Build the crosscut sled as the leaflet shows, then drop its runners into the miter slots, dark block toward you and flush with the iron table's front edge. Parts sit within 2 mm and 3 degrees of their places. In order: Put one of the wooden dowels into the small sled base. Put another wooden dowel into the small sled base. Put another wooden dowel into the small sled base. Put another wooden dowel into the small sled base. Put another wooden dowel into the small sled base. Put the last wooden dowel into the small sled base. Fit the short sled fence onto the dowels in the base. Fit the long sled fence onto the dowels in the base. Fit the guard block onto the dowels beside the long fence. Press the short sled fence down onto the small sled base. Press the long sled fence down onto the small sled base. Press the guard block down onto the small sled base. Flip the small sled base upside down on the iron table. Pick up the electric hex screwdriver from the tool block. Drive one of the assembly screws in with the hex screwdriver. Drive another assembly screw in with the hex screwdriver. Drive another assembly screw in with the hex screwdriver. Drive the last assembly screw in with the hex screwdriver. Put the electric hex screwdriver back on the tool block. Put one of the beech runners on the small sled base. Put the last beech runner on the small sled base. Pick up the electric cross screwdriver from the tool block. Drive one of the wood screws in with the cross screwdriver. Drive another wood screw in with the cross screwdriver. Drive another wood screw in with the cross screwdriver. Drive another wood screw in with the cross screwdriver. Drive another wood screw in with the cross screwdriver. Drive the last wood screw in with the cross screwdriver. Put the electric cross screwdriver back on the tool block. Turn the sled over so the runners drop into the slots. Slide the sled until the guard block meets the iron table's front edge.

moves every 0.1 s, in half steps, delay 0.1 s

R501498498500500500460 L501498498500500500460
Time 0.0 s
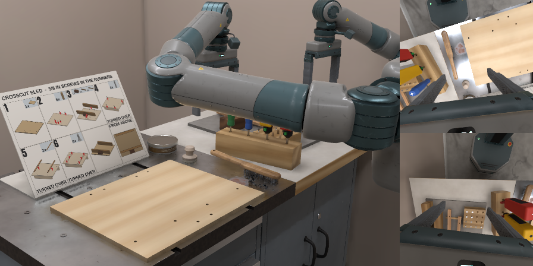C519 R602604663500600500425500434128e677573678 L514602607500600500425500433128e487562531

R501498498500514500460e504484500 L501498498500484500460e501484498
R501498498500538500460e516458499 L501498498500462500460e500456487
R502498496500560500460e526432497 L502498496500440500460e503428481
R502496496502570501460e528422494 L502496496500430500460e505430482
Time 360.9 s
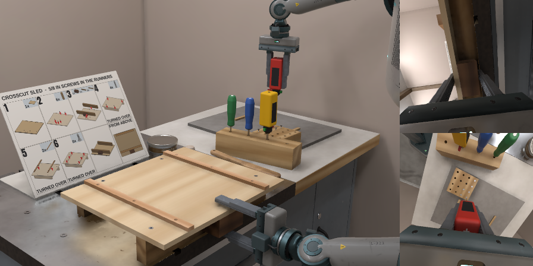C519 R570605691501600501410500543042e645511661 L514642525427500568500600500070e637615446

R502516496500500500500
R502512496500508500500
R502510496500518500500
R502504496500540500500
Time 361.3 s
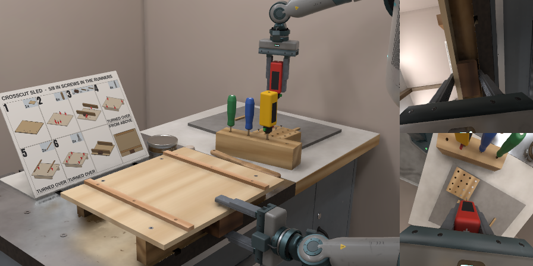C519 R570609690501600501409500542042e644511661 L514642525427500568500600500070e637615446

R502502496500560500500
R502500496500576500500
R502498496500578500500
R504498497502572501500
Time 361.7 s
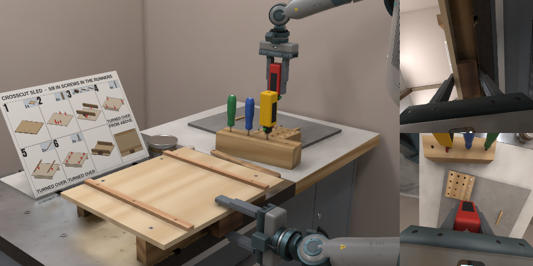C519 R570610690501600500427500568042e644512661 L514642525427500568500600500070e637615446

R504498497502562501500
R504498497502540501500
R502496496500520500500
hold
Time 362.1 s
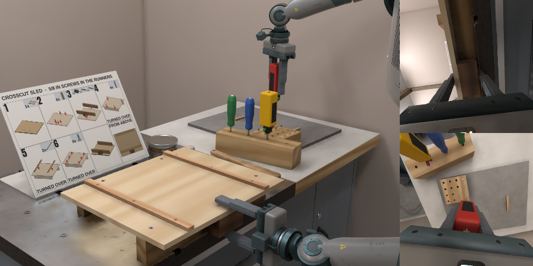C519 R571610690501600501458500591042e644511661 L514642525427500568500600500070e637615446

R502494496
R502492496
R502490496
R501486498
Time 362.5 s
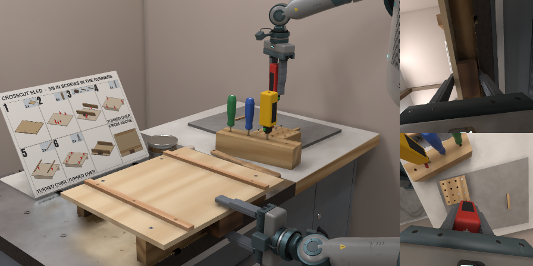C519 R571610690501600500460500592042e644511661 L514642525427500568500600500070e637615446

R501484498
R502484496
R502482496
R502478496
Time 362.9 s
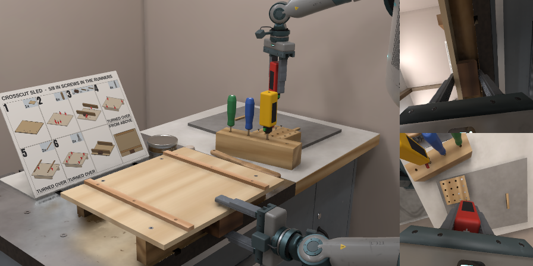C519 R571609690501600500460500592042e644511661 L514642525427500568500600500070e637615446

R502474496
R502470496e509502500
R502468496
R501474498
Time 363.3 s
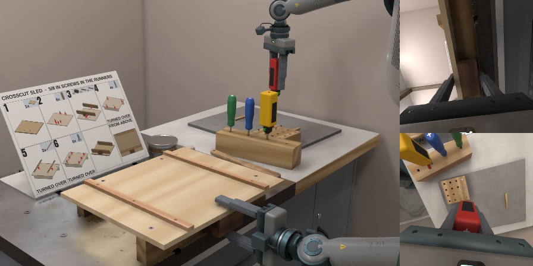C519 R571605690501600500460500592042e645510661 L514642525427500568500600500070e637615446

R504484497
hold
hold
hold
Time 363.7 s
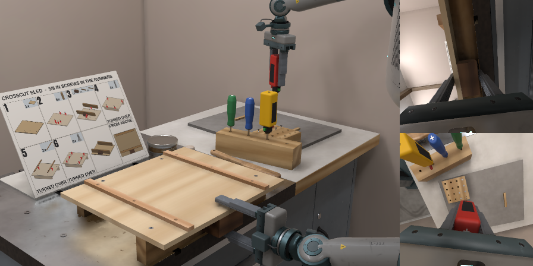C519 R571603690501600500460500592042e646511660 L514642525427500568500600500070e637615446

hold
R495454470
R488414440
R479384409
R476384392
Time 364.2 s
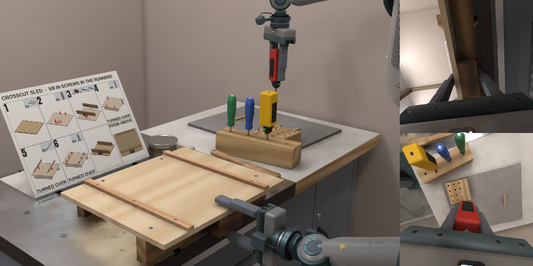C519 R569595685501600501460500592042e648509660 L514642525427500568500600500070e637615446

R477388385
R475392385
R475392385
R473394384498502499500
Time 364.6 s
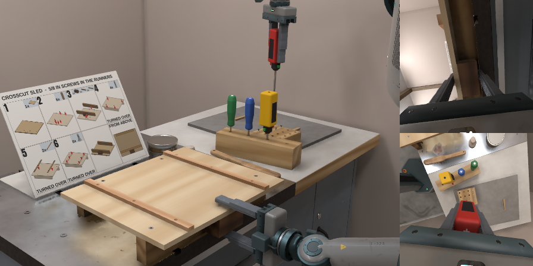C519 R565576666501600501460499592042e650507659 L514642525427500568500600500070e637615446

R473402381498514499500
R473416376498528499500
R471444367498546499500
R470472359497556501500
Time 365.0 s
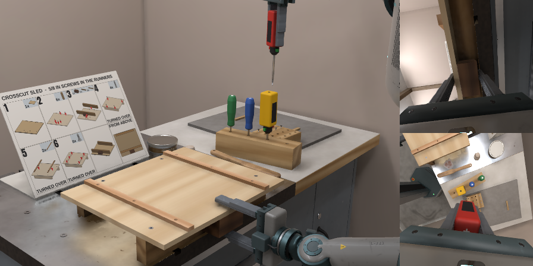C519 R560560646501600501469499595042e642510661 L514642525427500568500600500070e637615446

R466506353497554501500e407528511
R467528351497544501500e398528507
R467544351498528499500e385530502
R469550352e374538493
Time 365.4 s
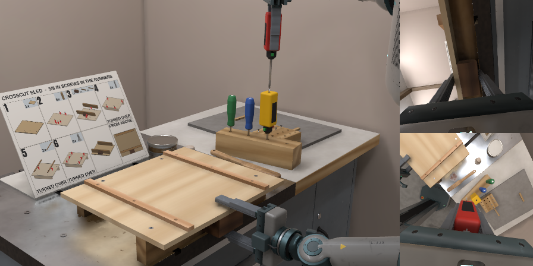C519 R555561622501600501499499600042e627515663 L514642525427500568500600500070e637614447

R469552352e364546485 Le499504497
R469554352e354552474
R468556354e350556465
R468554354e347558452
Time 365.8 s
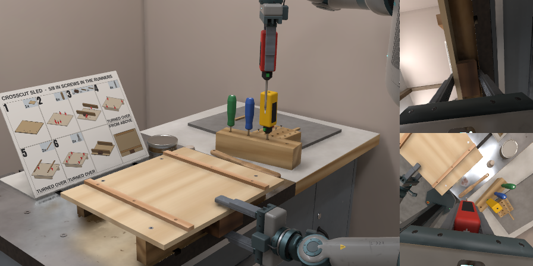C519 R549571597501600501503499600042e603522661 L514642525427500568500600500070e637614447

R470554355e345540438
R469554357e349536426
R469552357e354528417
R470552359e363522411
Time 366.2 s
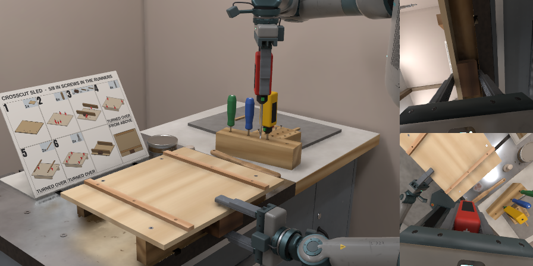C519 R543582572502600501503499600042e575530650 L514642525427500568500600500070e637614447

R477554381e393526419
R483554409e426534434
R491552446e466538461
R496546476
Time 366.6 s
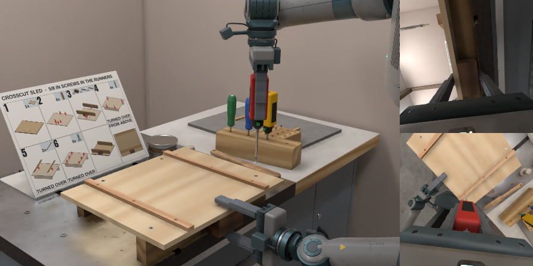C519 R539592553502600501503499600042e555536635 L514642525427500568500600500070e637614447

R501528494
R503512499
hold
hold
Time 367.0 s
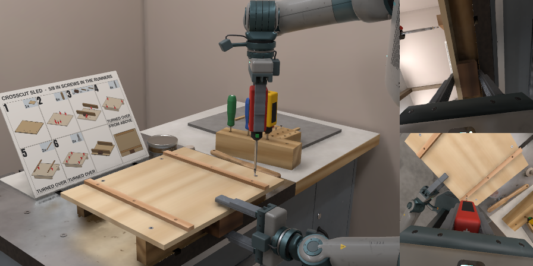C519 R539597551501600500503500600042e554540633 L514642525427500568500600500070e637614447

hold
R496502498
R491508500
R491512500
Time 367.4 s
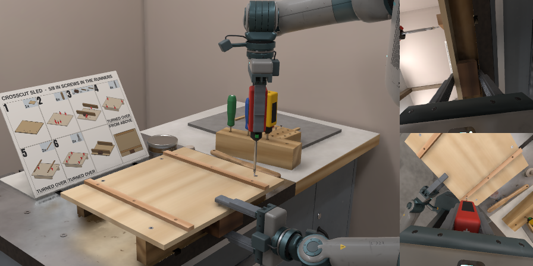C519 R538597551501600500502500600042e554540633 L514642525427500568500600500070e637614447

R496510498
R501510498
R502512496
R502514496
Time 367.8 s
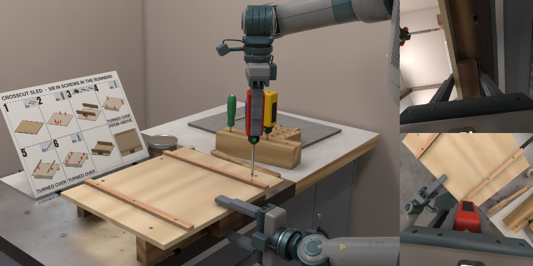C519 R537600552501600500503500600042e554542633 L514642525427500568500600500070e637614447

R502514496500504500500
R502508496500528500500
R502504496500556500500
R502500496502578501500
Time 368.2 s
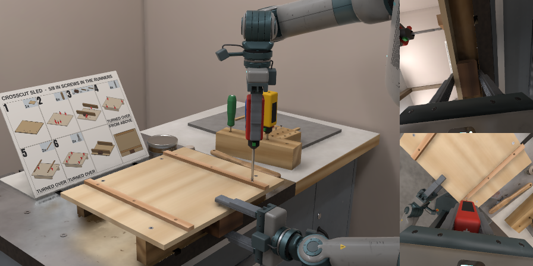C519 R537603551501600500511500599042e555544633 L514642525427500568500600500070e637614447

R502498496502586501500
R500498496502586501500e501512498
R500498496500586500500
R500498496500586500500
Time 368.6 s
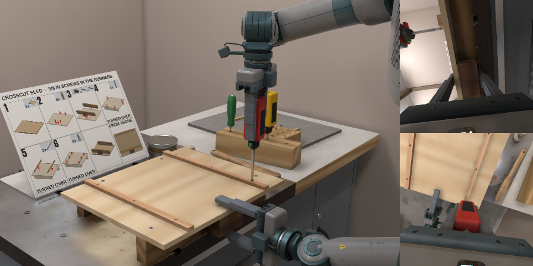C519 R537603551501600500558500582042e556547633 L514642525427500568500600500070e637614447

R500498496502586501500
R500500496502586501500
R500500496501582503500
R499500497499558502500
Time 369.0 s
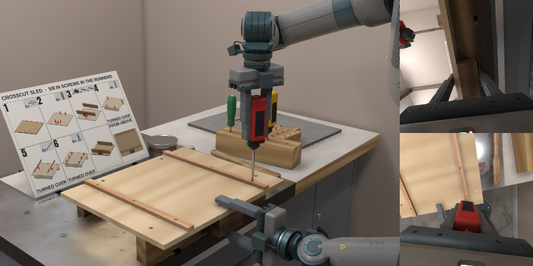C519 R537603551501600499591499542042e556550632 L514642525427500568500600500070e637614447

hold
R501500498
hold
hold
